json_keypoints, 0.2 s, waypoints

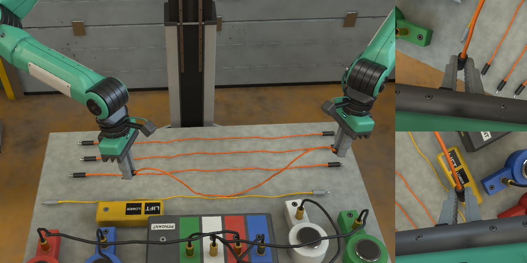R 610 -171 175, 20 13 -97, 94 -31 15, 12. L 552 352 158, 19 -14 -97, -96 -25 -15, 12. Base. Camera 1355 -41 1108, -68 3 -73, 5 100 0
{"right": {"points": [585.4, -187.5, 291.3, 594.8, -166.6, 172.4, 624.4, -176.3, 177.3]}, "left": {"points": [528.5, 369.0, 274.4, 536.6, 348.1, 155.4, 566.8, 356.0, 160.3]}, "base": [0.0, 0.0, 0.000]}

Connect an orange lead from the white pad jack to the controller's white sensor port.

{"right": {"points": [597.7, -167.9, 296.7, 620.0, -133.1, 183.6, 638.6, -140.7, 186.8]}, "left": {"points": [534.3, 363.5, 282.0, 553.2, 327.4, 168.6, 572.3, 334.0, 171.6]}, "base": [0.2, 0.0, 0.000]}
